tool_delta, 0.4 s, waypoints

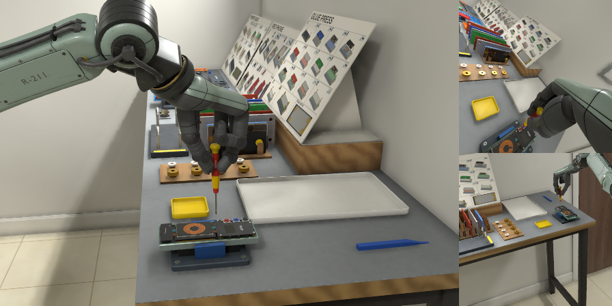R -24 274 696, 7 99 10, 77 -11 63, 1, tips 21 45 148, 31 66 151, 8 63 149, -14 50 69. Base. Camera 425, 0 35 94, 100 0 0

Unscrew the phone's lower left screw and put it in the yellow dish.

R503501501498493553499t502506498i498493498m500500500r500500500 B500500500
